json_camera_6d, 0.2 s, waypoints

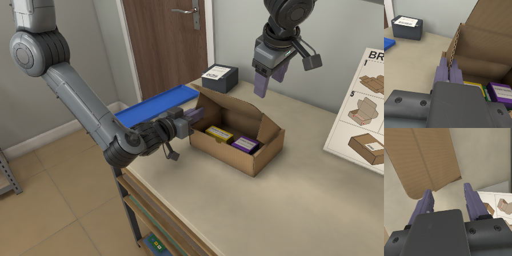R 183 -106 667, 6 56 83, 73 -59 34, 57. L 22 -49 862, 69 -38 61, 72 31 -62, 6. Base. Camera 560, -8 -82 -57
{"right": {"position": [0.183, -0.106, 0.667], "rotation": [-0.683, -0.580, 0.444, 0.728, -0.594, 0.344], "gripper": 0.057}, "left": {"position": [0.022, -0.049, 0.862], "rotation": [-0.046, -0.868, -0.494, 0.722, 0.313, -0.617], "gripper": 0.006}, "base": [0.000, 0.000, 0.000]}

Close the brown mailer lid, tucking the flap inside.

{"right": {"position": [0.143, -0.115, 0.697], "rotation": [-0.697, -0.553, 0.456, 0.712, -0.607, 0.352], "gripper": 0.057}, "left": {"position": [0.022, -0.049, 0.863], "rotation": [-0.046, -0.869, -0.493, 0.722, 0.312, -0.617], "gripper": 0.000}, "base": [0.001, 0.000, 0.000]}
